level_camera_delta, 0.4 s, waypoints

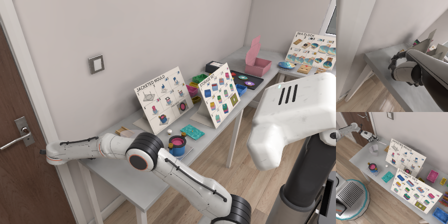R -401 880 849, 6 98 17, 28 -18 94, 0, tips 46 111 134, 41 156 172, 7 58 91, -14 54 83, -32 53 78. Base. Camera 879, 0 56 83, 100 -1 0

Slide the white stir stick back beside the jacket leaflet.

R496503503500500500500t500500500i500500500m500500501r500500500l500500500
